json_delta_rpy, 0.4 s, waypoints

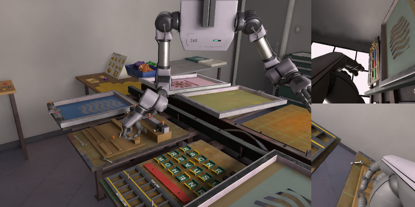R 387 -360 70, 0 0 -100, 52 -86 -1, 4, tips 15 32 108, 22 57 109, 5 44 65, -12 41 57, -27 39 52. L 427 414 282, 42 53 -74, -90 36 -26, 96, tips 15 12 123, 26 -105 124, 5 -106 125, -16 -106 122, -40 -102 103. Base. Camera 1420 -140 668, -93 -9 -36, -9 100 0

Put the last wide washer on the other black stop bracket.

{"right": {"position": {"x": -0.5, "y": -0.4, "z": -0.2}, "grip": 0.00, "thumb": {"thumb_x": 1.3, "thumb_y": 3.5, "thumb_z": -1.3}, "index": {"index_x": 0.0, "index_y": -3.2, "index_z": -1.7}, "middle": {"middle_x": 0.0, "middle_y": -0.5, "middle_z": 0.3}, "ring": {"ring_x": 0.2, "ring_y": -0.5, "ring_z": 0.7}, "little": {"little_x": 0.3, "little_y": 0.0, "little_z": 0.5}}, "left": {"position": {"x": -0.3, "y": -0.3, "z": -0.3}}, "base": {"forward": -26.7, "left": -46.4, "turn_left": -0.1}}
